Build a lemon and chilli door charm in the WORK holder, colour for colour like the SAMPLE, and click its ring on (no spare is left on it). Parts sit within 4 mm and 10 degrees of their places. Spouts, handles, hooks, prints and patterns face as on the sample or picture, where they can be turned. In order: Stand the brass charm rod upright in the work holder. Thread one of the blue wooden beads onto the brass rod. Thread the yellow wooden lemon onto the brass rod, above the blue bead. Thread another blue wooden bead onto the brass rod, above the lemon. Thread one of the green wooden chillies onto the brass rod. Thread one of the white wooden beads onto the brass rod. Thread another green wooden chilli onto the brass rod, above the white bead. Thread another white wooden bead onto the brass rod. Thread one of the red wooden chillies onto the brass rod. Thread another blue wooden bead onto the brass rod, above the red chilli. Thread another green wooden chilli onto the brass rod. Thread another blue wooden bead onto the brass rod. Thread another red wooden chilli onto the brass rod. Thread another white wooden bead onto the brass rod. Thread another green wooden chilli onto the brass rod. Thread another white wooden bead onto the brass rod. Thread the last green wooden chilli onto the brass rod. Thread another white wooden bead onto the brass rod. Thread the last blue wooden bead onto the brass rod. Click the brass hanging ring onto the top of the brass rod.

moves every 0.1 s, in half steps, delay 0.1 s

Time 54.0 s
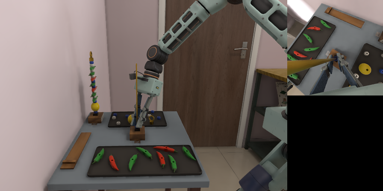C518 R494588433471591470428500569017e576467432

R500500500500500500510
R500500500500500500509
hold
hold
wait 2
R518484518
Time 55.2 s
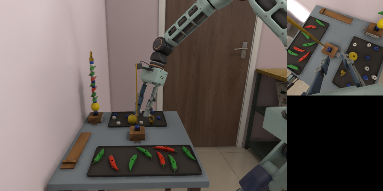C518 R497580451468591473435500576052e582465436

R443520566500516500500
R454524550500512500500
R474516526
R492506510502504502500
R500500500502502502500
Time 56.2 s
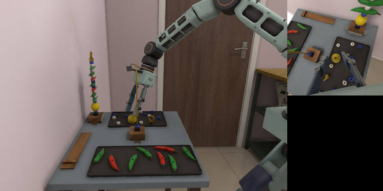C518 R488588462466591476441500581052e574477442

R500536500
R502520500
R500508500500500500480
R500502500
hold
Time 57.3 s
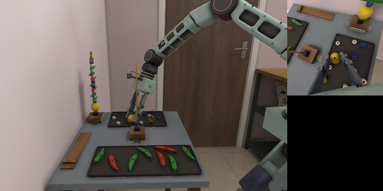C518 R488594462466591476441500581038e573480443

hold
R500476500
R500446498
R502420492500502500500
R504408486
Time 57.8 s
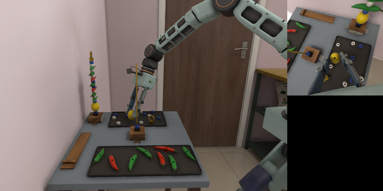C518 R488583462466591476442500581038e575474440

R506402484500502500500
R506402482500504500500
R506402482500506498500
R506404482500506498500
R504404482498508500500
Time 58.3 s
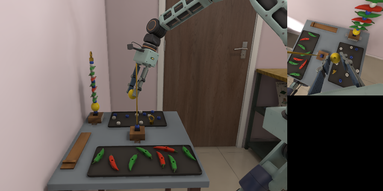C518 R489557457465591478446499584038e583460430

R504402482498510500500
R504402480500512500500
R504404476500514500500
R504406468500516500500
R506412460500516500500
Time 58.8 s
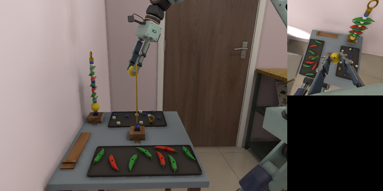C518 R491530451462591483457499590038e591451419

R510422446500516500500
R515434436500518500500
R515456436498518500500
R512478444498514500500
R508494468
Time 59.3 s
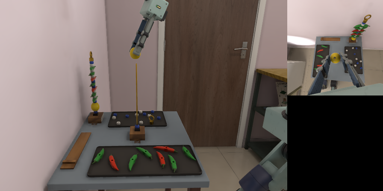C518 R494516435459590489472499596038e602443406

R502498490
hold
hold
hold
R500506500
R500510500
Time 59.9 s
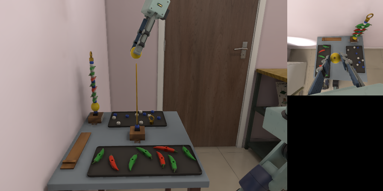C518 R495515434459590488472500596038e602443405

R500512498
R500510500
R500510500
R500512500
R500512500
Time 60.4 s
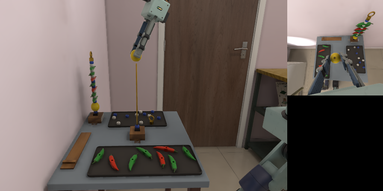C518 R495518433459590488472500596038e602443405

R500512500
R502512500
R500510500
R500504500
hold
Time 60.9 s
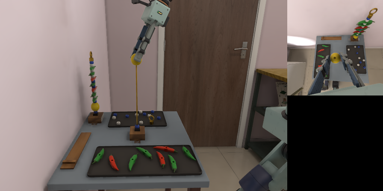C518 R495521433459590488472500596038e602443406

hold
R500528500
R500560500
R500584500
R500590500
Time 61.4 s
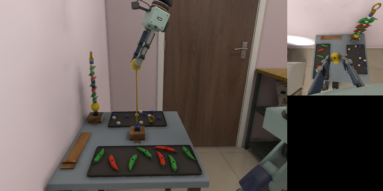C518 R494530433459590488472500596038e599444407

R500596500
R500594500
R500596500
R500596500
R500596500
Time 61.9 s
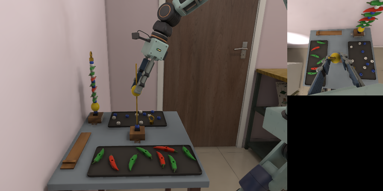C518 R494556433459591488472500596038e591449413

R502594500
R502588500
R500578500
R500554500
R500528500
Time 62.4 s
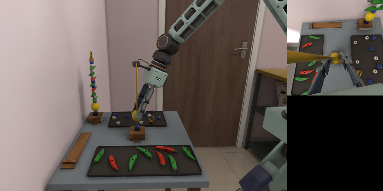C518 R495580434459591488472500596038e583457422

hold
R500502500
hold
hold
R500500500500500500514
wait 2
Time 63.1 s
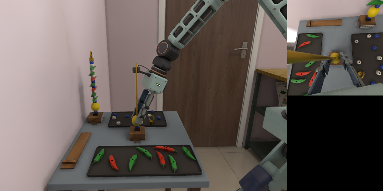C518 R495582433459591489472499596042e582457422

hold
hold
hold
R526484508
R550470520500502500473
R552466548500512500500
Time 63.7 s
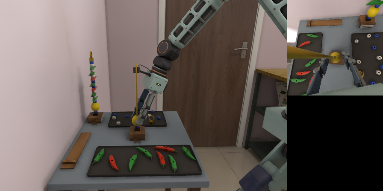C518 R498580435459591489472499596052e587454422

R533474574500522498500
R501494594500526498500
R469514598500528500500
R447532592498528500500
R435538583500526500500
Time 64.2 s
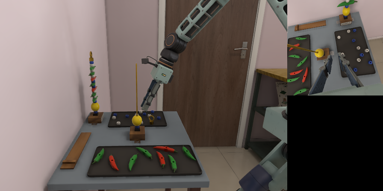C518 R499578457458591497493500600025e584458427

R431540577502524500500
R427542573502524500500
R437540563502520500500
R452532550502516502500
R474518528
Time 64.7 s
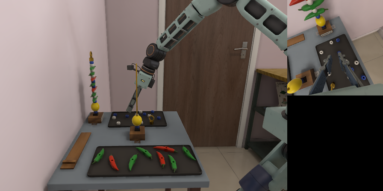C518 R482588476459591506513500599025e568474431

hold
R498498500
hold
R500502500
R500516498
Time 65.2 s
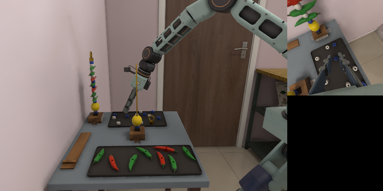C518 R480589478458591507516499599025e567475432

R500530500
R500530500
R500524500
hold
R500504500500502500486
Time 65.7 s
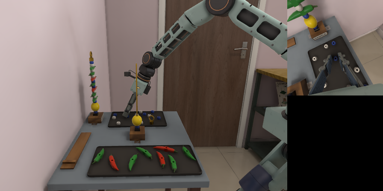C518 R480596478458591507516499599025e566479434

R500502500
hold
hold
R500474500500504500500
R500442496500510500494
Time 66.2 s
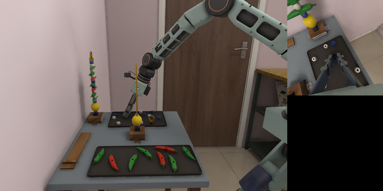C518 R480596478458591508517499599016e566479433

R502414490500522500500
R504404480500532498500
R504400470500536498500
R506400464500538500500
R510402460500538500500
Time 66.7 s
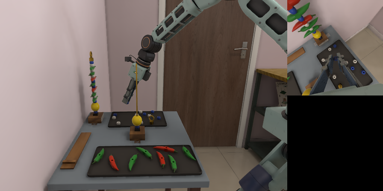C518 R481571473461590518541500591016e569463413

R512402456500538498500e515466406
R512404456500538498500
R512404454500538498500
R516404454500538498500
R518406450500538498500
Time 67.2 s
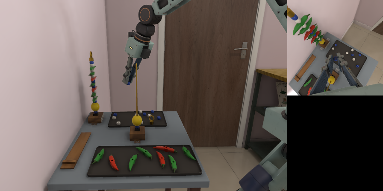C518 R485545461469590530570501571016e575455391

R518410446500538498500
R521414438502538498500
R523424428502538500500
R527436420500538500500
R525462422500534498500
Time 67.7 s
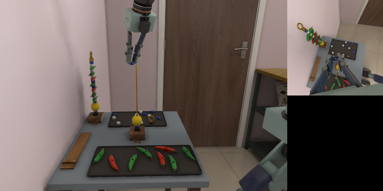C518 R491522445481590539591501542016e583451378

R519484432500526498500
R510496460500514498500
hold
hold
hold
